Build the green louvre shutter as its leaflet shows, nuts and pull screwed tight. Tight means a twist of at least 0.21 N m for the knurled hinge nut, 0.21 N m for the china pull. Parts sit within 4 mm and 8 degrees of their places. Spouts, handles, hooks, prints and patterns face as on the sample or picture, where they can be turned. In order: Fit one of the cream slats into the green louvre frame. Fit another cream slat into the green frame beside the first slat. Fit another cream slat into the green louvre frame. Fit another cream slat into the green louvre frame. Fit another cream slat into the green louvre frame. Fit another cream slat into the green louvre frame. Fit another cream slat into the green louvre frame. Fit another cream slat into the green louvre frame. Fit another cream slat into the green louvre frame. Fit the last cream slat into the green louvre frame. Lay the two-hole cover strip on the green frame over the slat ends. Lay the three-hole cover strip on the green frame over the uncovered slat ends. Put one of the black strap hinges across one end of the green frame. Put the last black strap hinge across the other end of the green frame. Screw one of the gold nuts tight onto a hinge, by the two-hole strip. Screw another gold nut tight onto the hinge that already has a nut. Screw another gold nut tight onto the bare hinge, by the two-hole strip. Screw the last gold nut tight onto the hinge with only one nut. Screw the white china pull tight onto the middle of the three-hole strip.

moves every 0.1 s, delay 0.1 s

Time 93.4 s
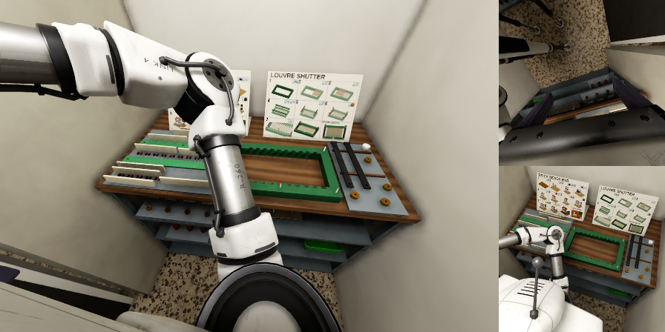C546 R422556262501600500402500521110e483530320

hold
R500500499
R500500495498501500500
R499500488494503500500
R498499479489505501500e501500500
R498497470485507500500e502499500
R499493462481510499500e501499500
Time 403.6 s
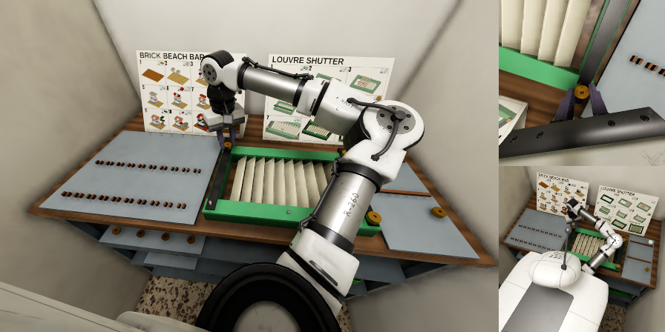C546 R482592361500600500404500471026e558544312

R500500499500562500500e501504502
R500500499500562500500
R500500499500563501500e501502500
R501500500500560501500
R501500500500546501500e501504501
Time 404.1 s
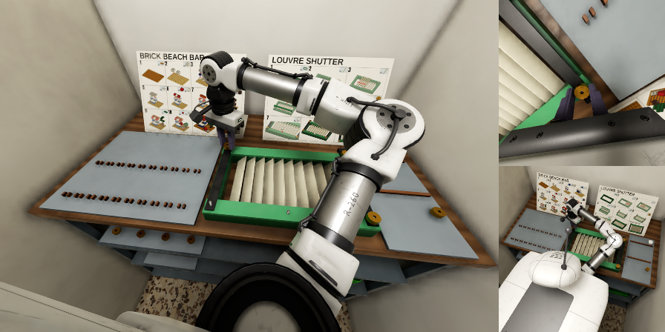C546 R482592361500600500430500571027e558545312

R500500500500531500500e501506502
R500500500500523500500
R500500500500521500500
R501500500500521500500
R501500500500522500500
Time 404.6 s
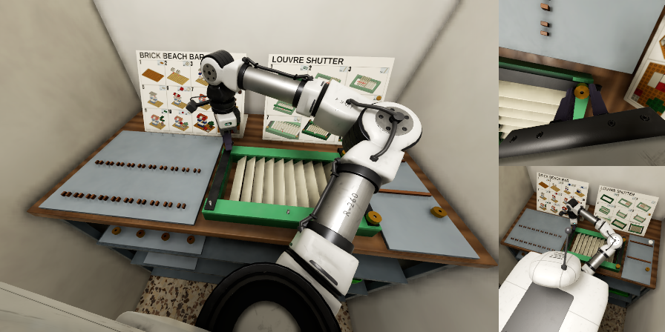C546 R482592361500600500471500596027e558546312

R501500500500529500500
R500500500500534500500e498486494
R500500500500525500500
hold
hold
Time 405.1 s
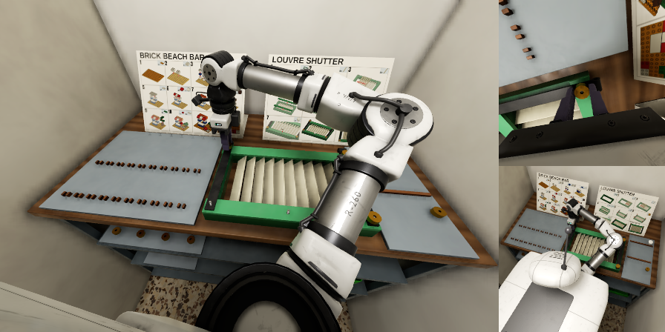C546 R482592361500600500518500598027e558541310

hold
R501500500500500500510
R501500500500500500507
hold
hold
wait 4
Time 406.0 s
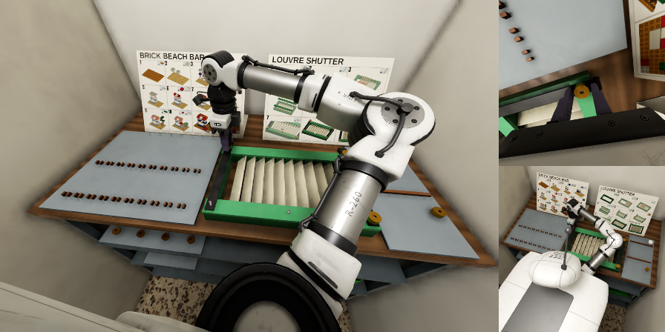C546 R482592361500600500519500598034e558541310

hold
hold
R499500500500484499500
R499500500500466499500
R500500500500450500500e503517507
R501501500500443500500
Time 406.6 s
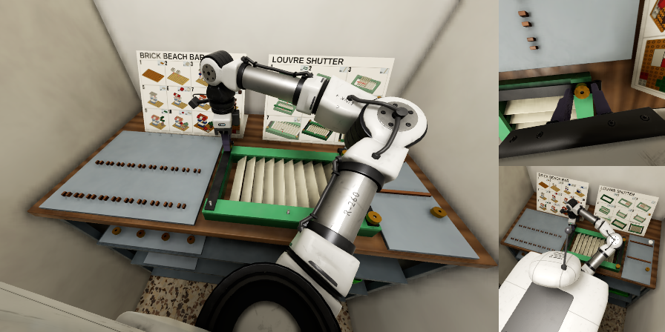C546 R482592361500600500479500598034e558545312

R500500500500440500500
R499501500500439500500e500518508
R500500500500439500500
R500500499500439499500e499511505
R500500500500439499500e499503502
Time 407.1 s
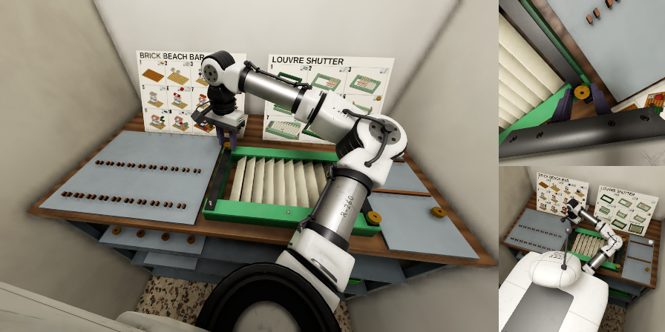C546 R482592361499600500408499540034e559553315

R499500500500439500500e499501501
R500500500500439500500e500497499
R500501500500438500500e500500500
R500500500500438499500e499498500
R500500500500439500500e499499500
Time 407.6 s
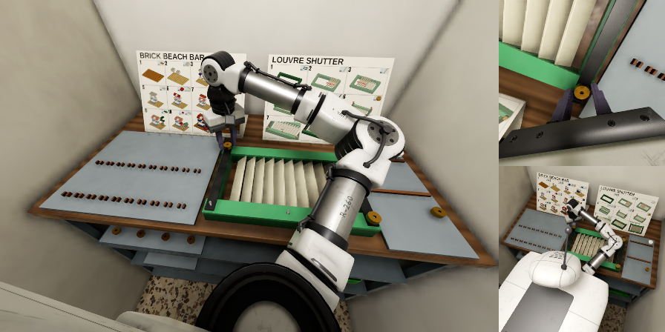C546 R482592361500600500428500430034e559554316

R500500500500439500500e499501501
R500500500500439500500e500497499
R500500500500438499500e499500501
R500500500500439499500e499498500
R500500500500439500500e499501501
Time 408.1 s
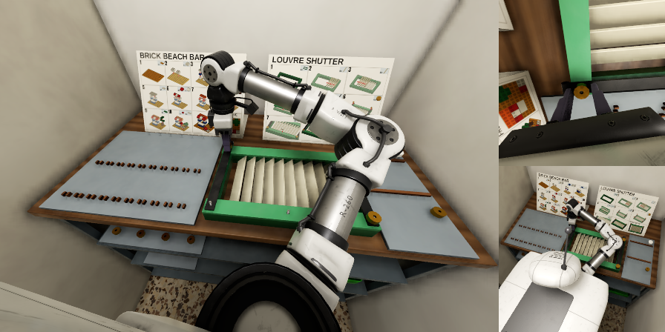C546 R482592361500600500516500401034e559553316

R500500500500439500500e500505502
R500500500500438500500e500499500
R500500500500438500500e499500501
R500499500500439500500e500496498
R500500500500439500500e500500500
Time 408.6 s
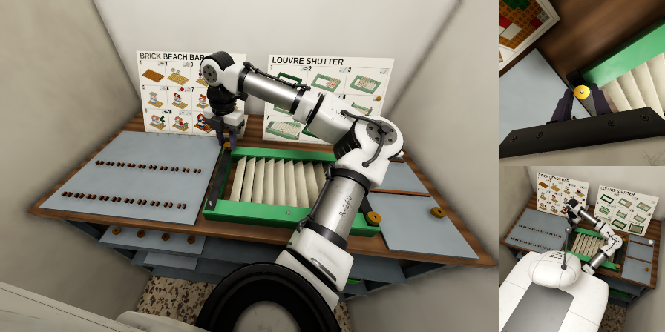C546 R482592361500600500597500477034e558554316

R500500500500439500500e499504502
R500500500500440500482e500500500
R500501500500446500500e500498499
R500500500500455500500
R500500500500473500500
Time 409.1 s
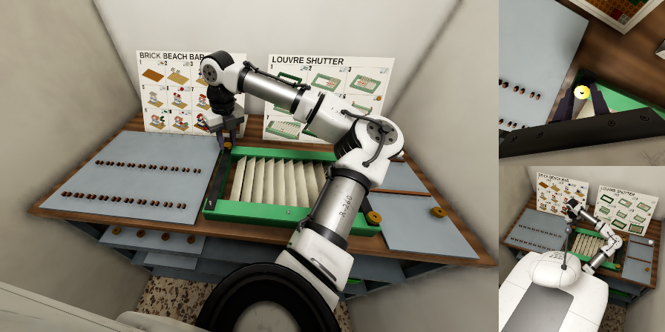C546 R482592361500600500575500566027e558554316

R499500500500489500500
hold
hold
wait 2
R499500500500517500500e500494498
R499500500500535500500
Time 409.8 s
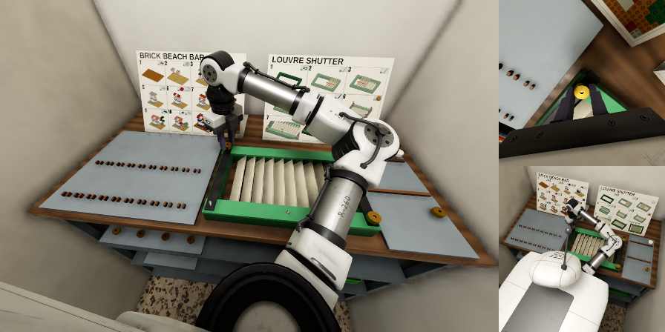C546 R482592361500600500569500573027e558555316

R499500500500550500500e501484493
R499500500501557500500
R499500500501561500500e500479491
R499500500500561500500e499479491
R499500500500561501500e499489495
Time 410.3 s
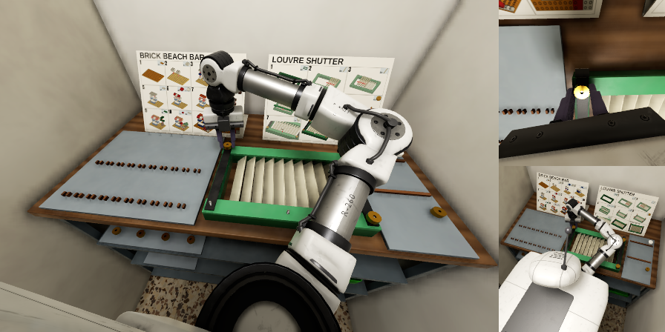C546 R482592361500600500599500490027e558546313

R500500500500561501500
R499500500500561500500e501503501
R499500500500562500500
R499499500500562500500e500500500
R500499500500562500500e500500500
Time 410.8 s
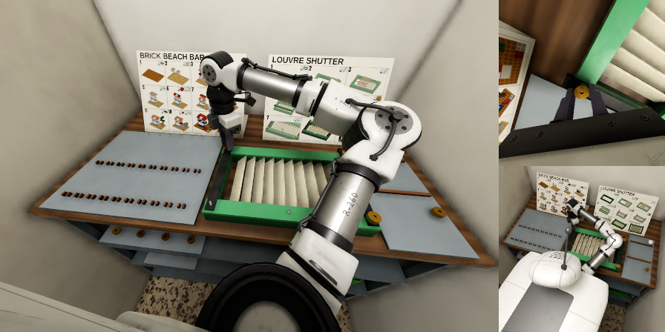C546 R482592361500600500539500408027e558545312

R500499500500561500500e500502501
R500500500500559500500e501502500
R500500500500546500500
R500500500500500500500e500500500
hold
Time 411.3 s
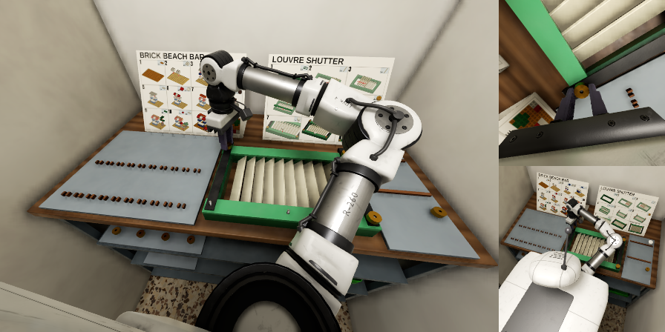C546 R482592361500600500452500412027e558545312

hold
hold
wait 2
R500500500500503500500
R500500500500506500500
R500500500500506500500
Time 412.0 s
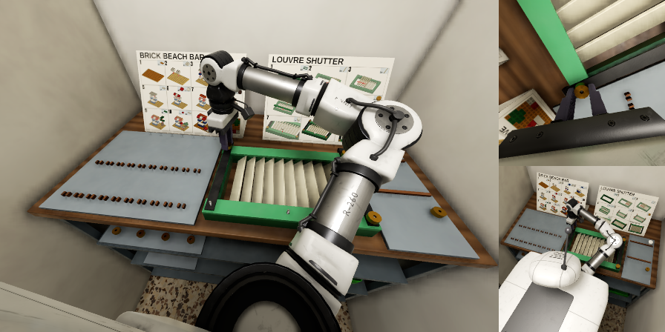C546 R482592361500600500467500406025e558545312

hold
hold
R500500500500502500512
hold
hold
R500500500500501500500
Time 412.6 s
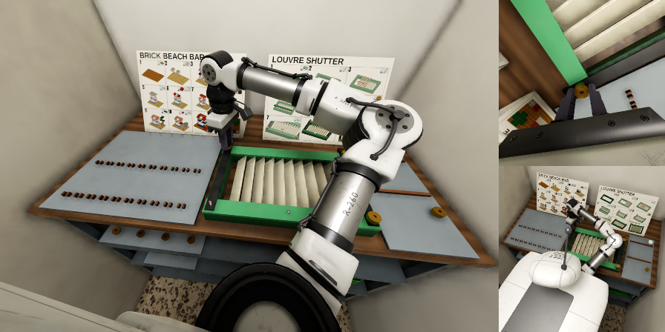C546 R482592361500600500463500407029e558545312

hold
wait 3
R500494500
R502488499
R512483495
R525483490500501500500e517493481
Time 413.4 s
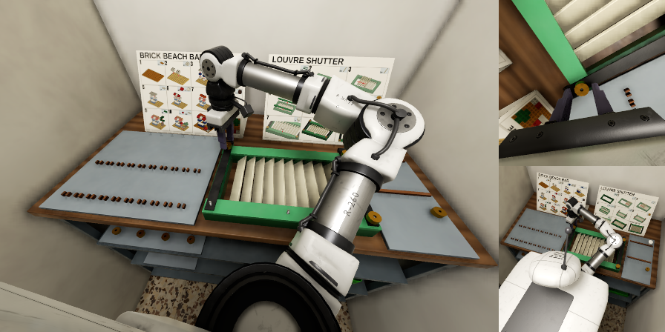C546 R483588360500600500462500407037e559544311

R541486484500502500500e528495470
R552490480500504500500e536499462
R559494477500505500500e539504456
R561497476499506500500e538507453
R562499475499507500500e534510451
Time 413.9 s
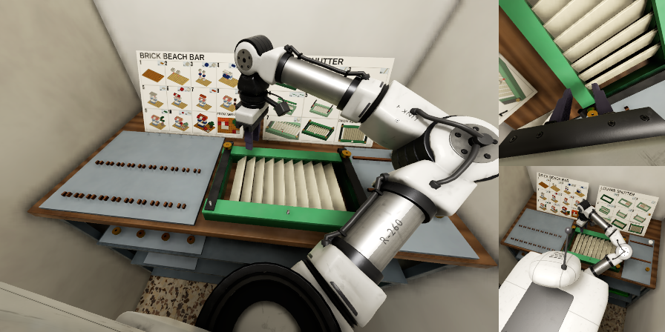C546 R506583352500600500457500410037e572543297

R562500475499508500500e531511450
R562500475500508499500e527512449
R562500476500507499500e522512450
R562500476500507500500e518511449
R562500476499507500500e511499445
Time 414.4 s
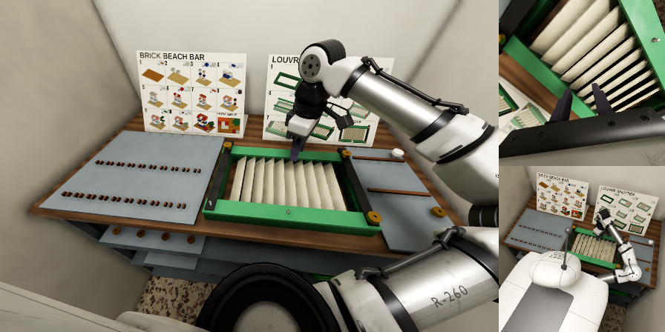C546 R540583338500600500445500417037e589550266

R562500475499507499500e506495446
R562500475500507499500e504502452
R562500476500507500500e502503456
R562500476500508500500e497495457
R561500475500508499500e495495463
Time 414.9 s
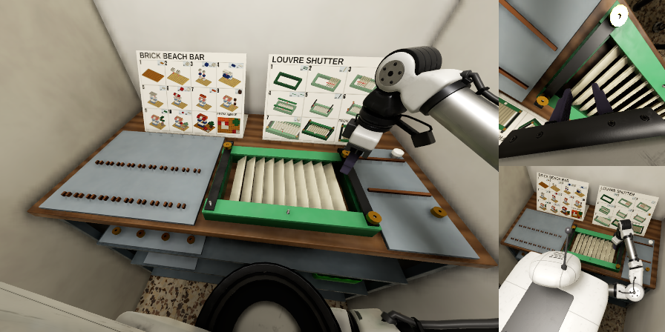C546 R569583328499600500436500423037e591550245

R562500475500507499500e497502470
R562501476499507500500e499508476
R562501475499507500500e499507481
R561503476500507499500e497502483
R560506476500506499500e494494484
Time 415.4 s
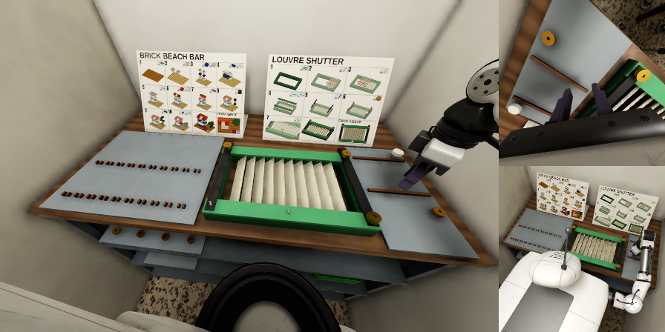C546 R603584315499600500426500433037e590552229

R553510479500505499500e496496490
R544513482e500503494
R531513489e502508497
R519511494e502506499
R508506498
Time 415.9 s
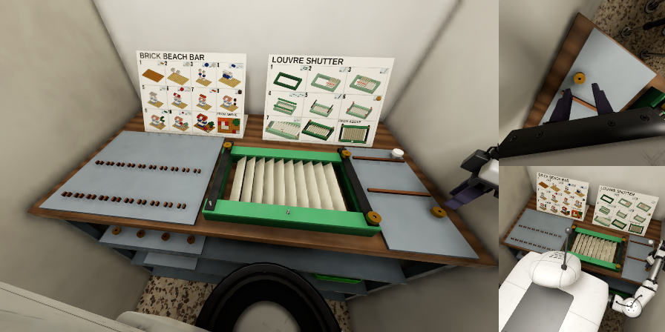C546 R623589307500600500423500437037e589553225

R502502499500501500500
hold
hold
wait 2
R499507501
R499515501
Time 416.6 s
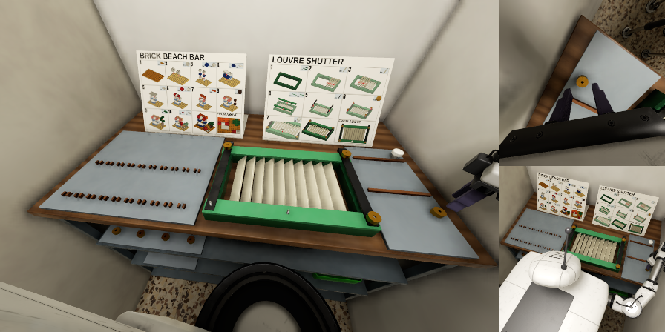C546 R624590307500600500422500437037e589553225

R499522500
R499523500
R499520500e501507497
R500515500
R500508500
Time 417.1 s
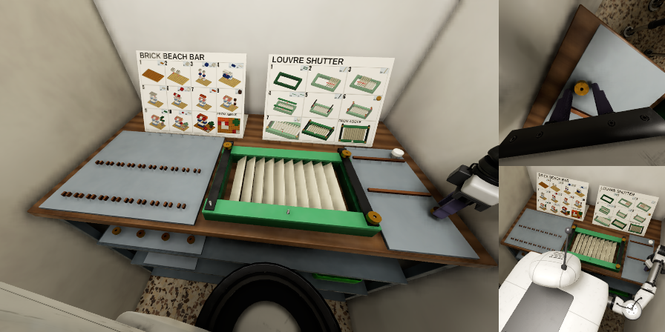C546 R623600307500600500422500437037e590558224

hold
hold
R500500500
hold
R500500500500500500478
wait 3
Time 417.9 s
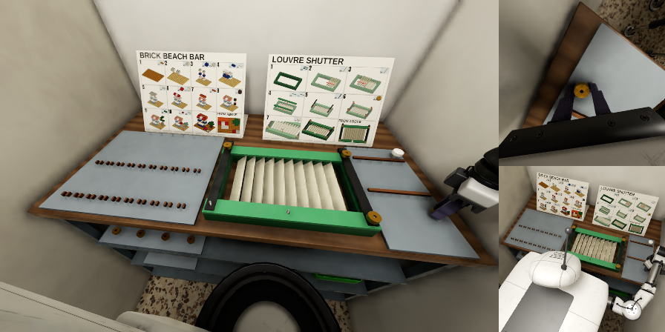C546 R623601307500600500422500437025e590558224

hold
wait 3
R500493500
R500485500500499500500
R498471500500496500500
R494463500500492500500e496482504
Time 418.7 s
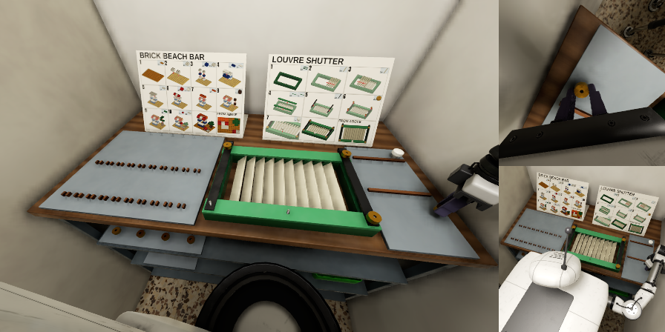C546 R623596307500600500424500436025e590556224

R483464500500486500500e495482501
R471474499499480500500e495489495
R461486499500471500500e497498491
R455494499500463500500e496499488
R449499500500456500500e493493487
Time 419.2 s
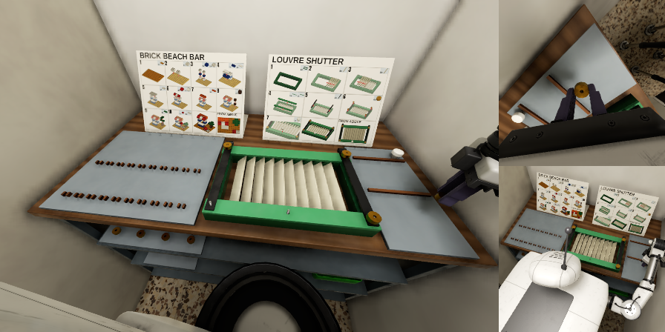C546 R608584306501600500456500410025e588551221

R444500500500452500500e495496490
R442500500500449501500e498501494
R441500500500449501500e498498496
R441500500499449501500e500498501
R441499500500448500500e502500506
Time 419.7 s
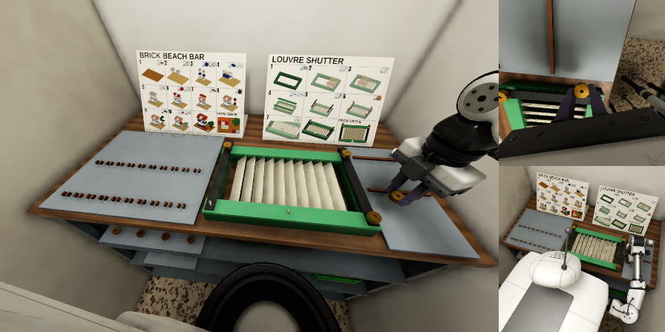C546 R579584306501600500540500408025e586549218

R441500500500448501500e502498508
R441500500500448501500e504499513
R440500500500448501500e509506523
R440500500500448501500e512511533
R440500500500449501500e512510541
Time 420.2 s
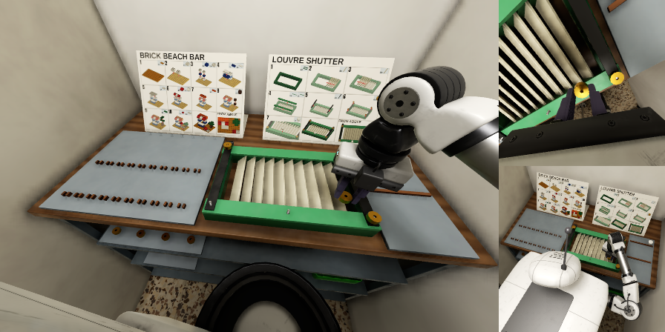C546 R550584305500600500597500475025e589551227

R440500500500449500500e511508549
R440500500500448500500e508505556
R440500500499448501500e503502563
R441499500499449501500e497500568
R441500500500450501500e490501575
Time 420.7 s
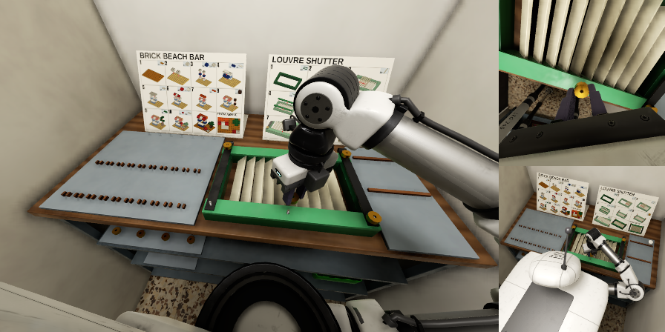C546 R523584304500600500585500553025e592553249

R442500500500453501500e484503579
R444500500500459501500e477499575
R447501500500469501500e471490563
R451502500500479500500e469484551
R463503500500489500500
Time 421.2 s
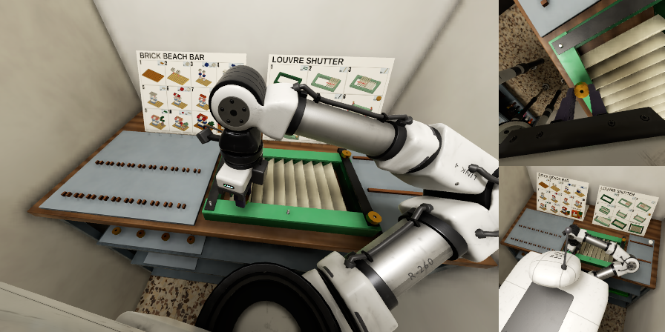C546 R493585304500600500527500596025e580549290

R477503500500496501500e483498525
R490502500e493504513
hold
hold
R500500500500500500500
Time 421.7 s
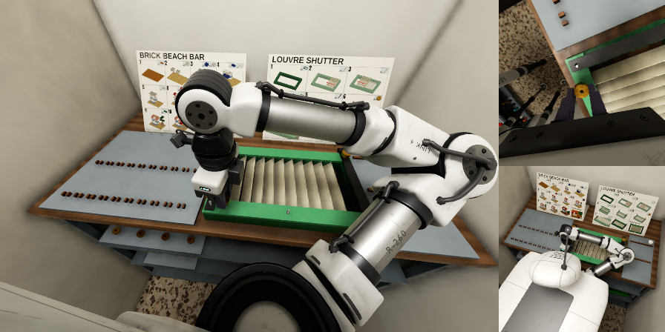C546 R487586303499600500524500597025e575549296

hold
R497500501
R491499502
R485500504
R480500505e480501525
R480501505e480505526
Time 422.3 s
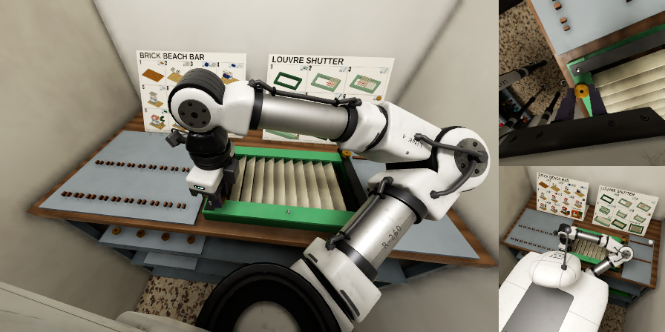C546 R484586304500600500524500597025e572547299

R484504504e484504519
R491506502
R496507501
R499507500
R500506500
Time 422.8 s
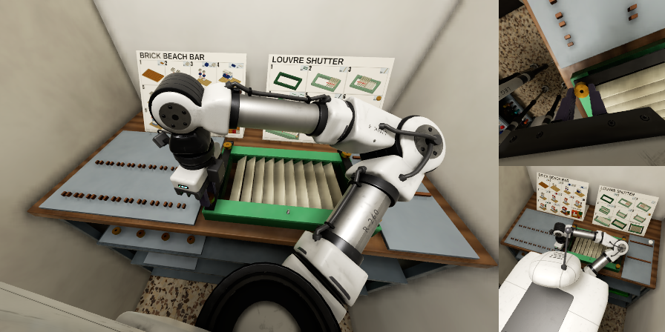C546 R477588306500600500524500597025e566549307

R501506500
R501507500
R501508500
hold
hold
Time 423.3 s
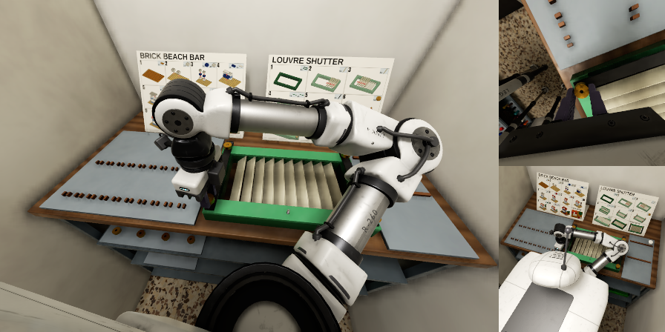C546 R477589306499600500524500597025e566550308

R501506500
hold
R501506500500503499500
R501503500500516499500e502488492
R500501500499533499500
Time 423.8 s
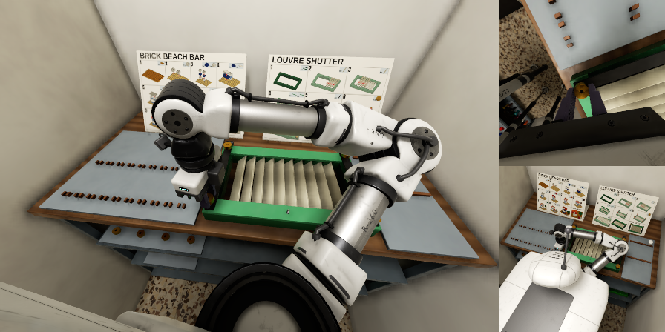C546 R477589306499600500525500597025e566550308

R499499500499548500500e502482488
R499498500500556501500e501488491
R500499500500559501500e501495495
R500499500500560500500e500496498
R500500500500561500500e500498499
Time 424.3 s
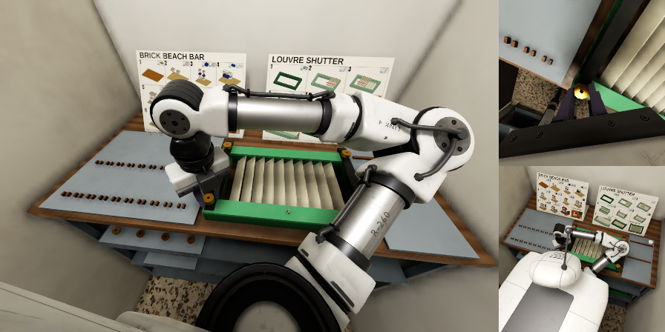C546 R477590306500600500592500540025e567543302

R500500500500561500500e499498499
R500500500500561500500e500500500
R500500500500561500500e500501501
R500500500500561500500e500502502
R500500500500561500500e500502502
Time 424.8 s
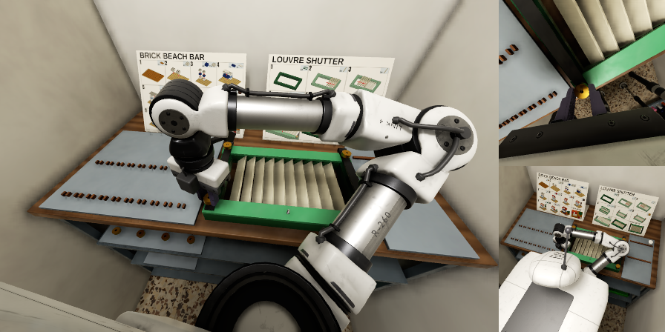C546 R477589306500600500580500440025e567542302

R500500500500561500500e500501501
R500500500500561500500e500498499
R500500500500561501500e501498498
R500500500500561501500e501500499
R500500500500561501500e500501500
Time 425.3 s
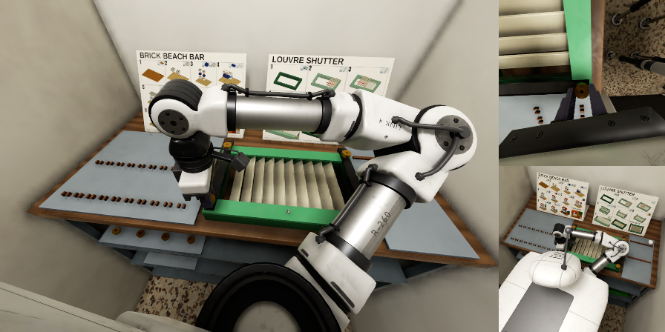C546 R477590306500600500486500401025e567542302

R500500500499561500500e499501501
R500500500499561500500e499502502
R500501500500561500500e500502502
R500500500500561500500e500500500
R500500499500561500500e500499499
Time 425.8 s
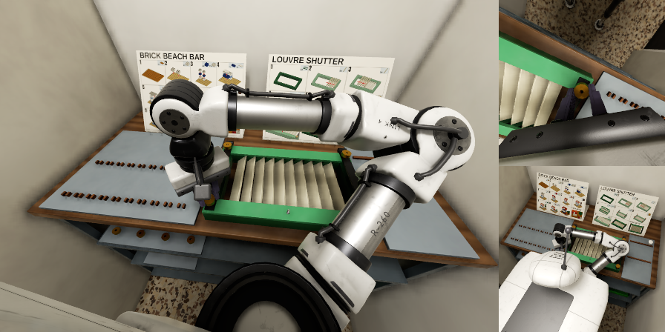C546 R477590306500600500407500464025e567543303

R500500500500561501500e500499498
R500500500500561501500e501500499
R500500500500561501500e500500499
R500500499500560500510e500495496
R500500500500554500509
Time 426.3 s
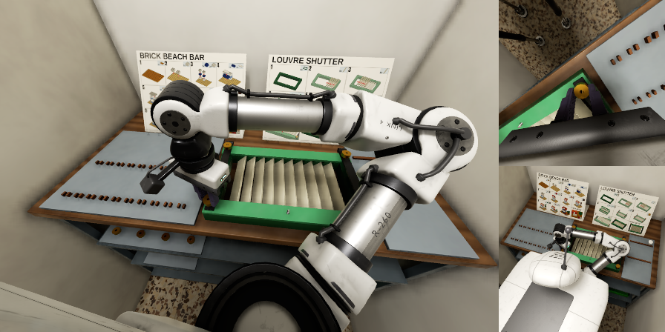C546 R477590306500600500417500556025e567542302

R499500500500545500500e500485489
R499500500500527500500
R500500500
hold
hold
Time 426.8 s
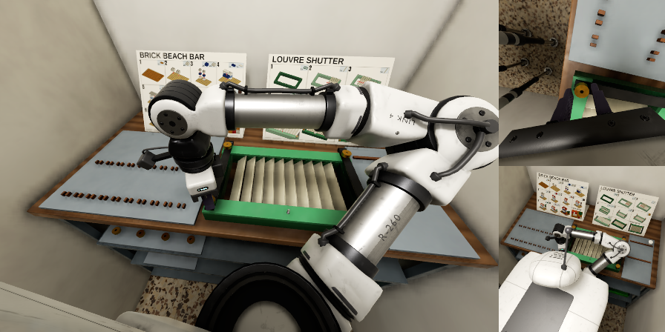C546 R477590306500600500466500594034e567537298

hold
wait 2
R500500500500484500500
R500500500500466500500
R500500500500451500500
R500500500500444500500
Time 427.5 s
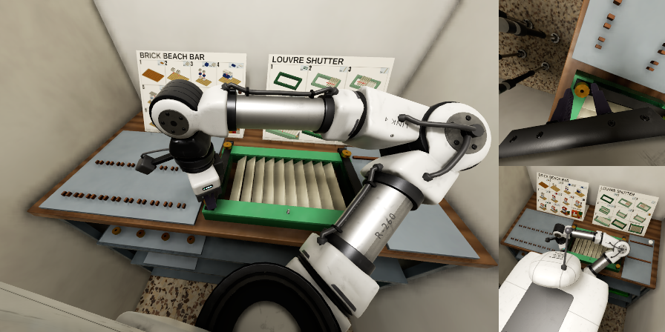C546 R477590306500600500446500584034e567541302

R500500500500440500500e494527520
R500501500500440499500e496512510
R500500500500440499500e498501503
R500500500500439500500e499500500
R500500500500439500500e500500500
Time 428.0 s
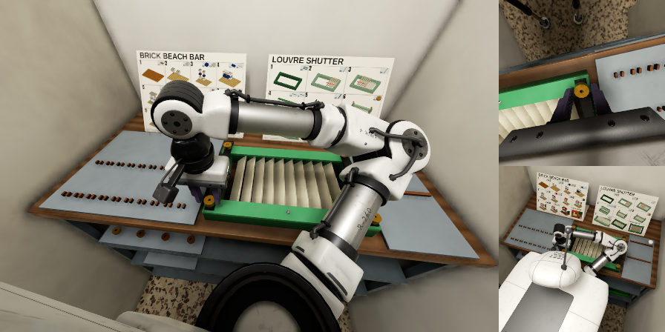C546 R477590306500600500400500499034e565552310

R500500500500439500500e500500500
R500500500500439500500e500498499
R500500500500439500500e501497498
R500500500501439500500e499500500
R500500500501439500500e499503502
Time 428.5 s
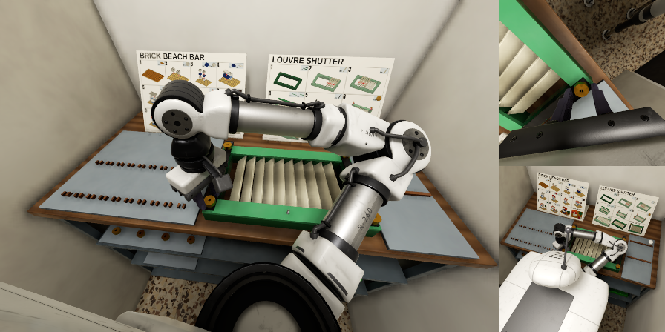C546 R477590306500600500462500407034e565552310

R500500500500439500500e499503502
R500500500500439499500e499499501
R500500500500439499500e500498500
R500500500501439500500e501498498
R500500500500440500500e502497497
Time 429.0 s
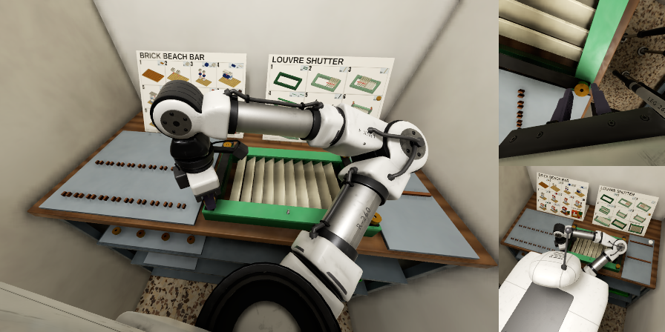C546 R477590306501600500554500416034e565553310

R500500500500440500500e501496497
R500500500500439500500e499503502
R500500500500439500500e499505503
R500501500500439500500e500504502
R500500500500439500500e501498498
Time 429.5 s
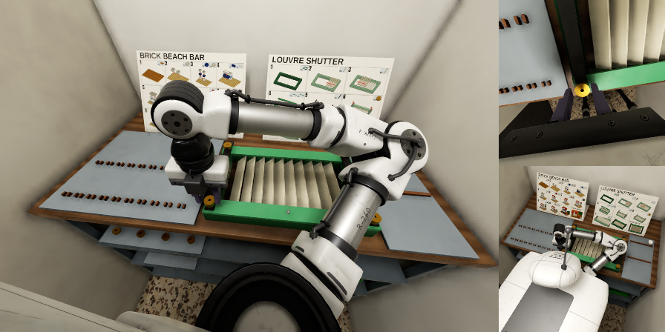C546 R477590306500600500599500516034e565553310

R500500500501439500500e501496497
R500500500501440500481e498506504
R500500500500446500500
R500500500499455500500e492525516
R500500500500473500500
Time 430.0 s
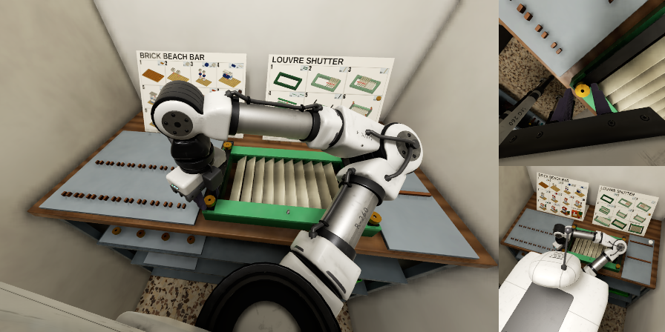C546 R477590306500600500547500588029e564556312

hold
hold
hold
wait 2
R499500500499517500500
R499500500499534500500e507479487
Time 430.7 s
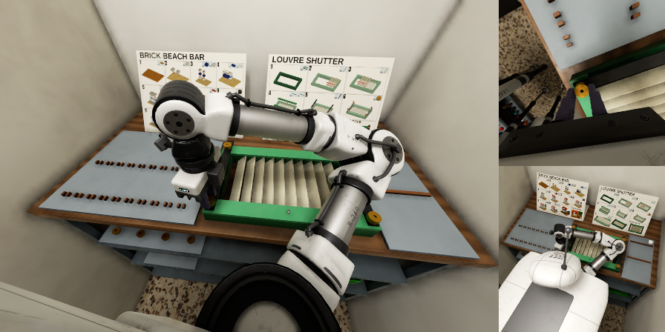C546 R477590306500600500524500597025e563560314

R499500500500549500500
R500500499500556500500e510463474
R500500499500559500500
R500500499500560500500e505474480
R499500499500560500500e502491494
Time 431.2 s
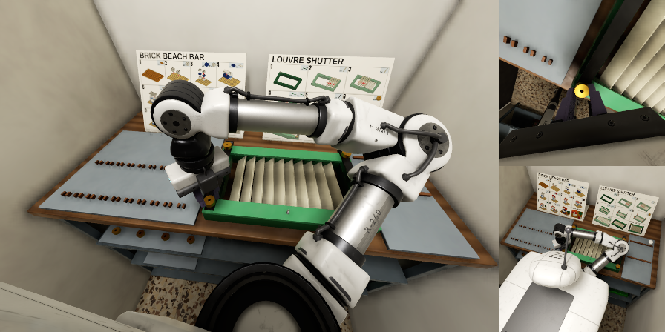C546 R477590306500600500587500550025e566546305

R499500499500560501500e500498499
R499500499500560501500e500502502
R499500499500560501500e500499499
R499500499499560501500e500501500
R499500499499560501500e500499499
